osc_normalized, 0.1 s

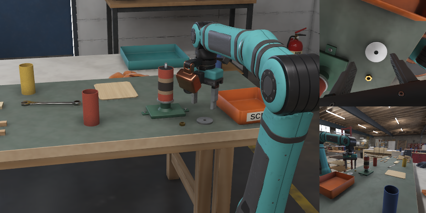R 447 82 965, 0 0 -100, -68 -73 0, 66. Camera -1025 277 1537, 93 -3 -37, -3 -100 1

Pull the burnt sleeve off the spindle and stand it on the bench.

[0.045, 0.035, 0.126, 0.000, -0.001, -0.050, -0.20]
